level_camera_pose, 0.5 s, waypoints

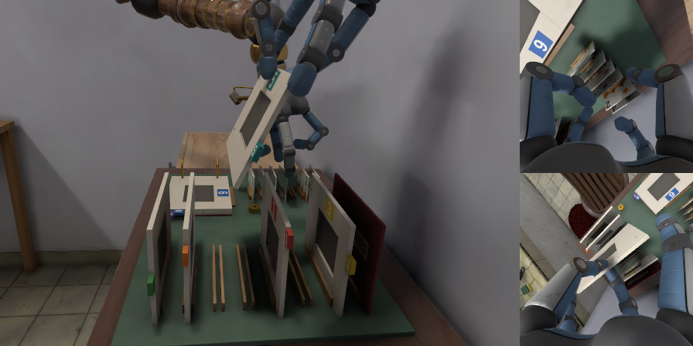R 25 34 463, -42 91 -6, 90 42 12, 0, tips 0 -10 178, 116 0 177, 0 9 179, -116 0 177. L 64 252 769, 19 98 2, -13 0 99, 93, tips 0 60 179, 34 0 132, 0 -52 173, -35 0 132. Base. Camera 1217, 2 34 94, 100 -5 0
R506509366458591494590542512000t500500500i500500500m500500500r500500500 L516563442519598502487500599093t500500500i500500500m500500500r500500500 B500500500

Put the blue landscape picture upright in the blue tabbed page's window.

Rt500521486m500470478 L516568442519598502487500599095m500498501
